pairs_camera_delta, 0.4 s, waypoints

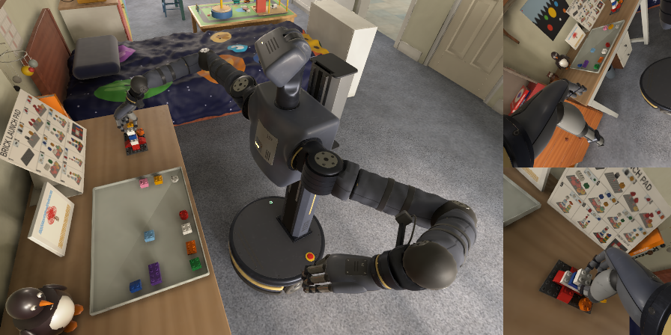R -552 -173 1236, 0 67 74, -93 27 -25, 14, tips 15 26 124, 16 66 125, 6 45 62, -10 42 56, -22 42 51. L 184 253 609, -2 67 74, 96 22 -17, 96, tips 15 12 123, 21 -106 124, 4 -106 125, -13 -107 122, -28 -104 102. Base. Camera 902, 2 -67 -74

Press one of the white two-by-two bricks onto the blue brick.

R: position x=+0 y=+8 z=+9 rotation rx=+0.0 ry=-0.1 rz=+0.1 grip=-14 thumb thumb_x=+4 thumb_y=+34 thumb_z=-14 index index_x=+6 index_y=-33 index_z=-15 middle middle_x=+0 middle_y=+0 middle_z=+0 ring ring_x=+0 ring_y=+0 ring_z=+0 little little_x=+1 little_y=+0 little_z=+0 | L: position x=+0 y=+0 z=+0 | base forward=+0 left=+0 turn_left=+0.0
